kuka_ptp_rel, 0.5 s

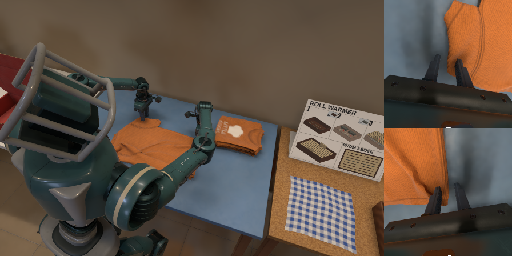R joints 74 9 -85 38 -100 83 -77, 598 -130 815, -7 -1 -100, 96 28 -7, 27. L joints 84 26 -107 59 -82 73 -50, 571 211 821, -6 -2 -100, -99 -14 6, 31. Torso joints 388. Base. Camera -180 -492 1808, 60 32 -73, 51 -86 4

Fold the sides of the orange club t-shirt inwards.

R: PTP_REL {A1 -0.16, A2 -0.20, A3 -0.04, A4 -0.49, A5 -0.02, A6 -0.21, A7 -0.27}
L: PTP_REL {A1 -0.34, A2 -0.21, A3 -0.03, A4 -0.40, A5 -0.06, A6 -0.25, A7 -0.16}
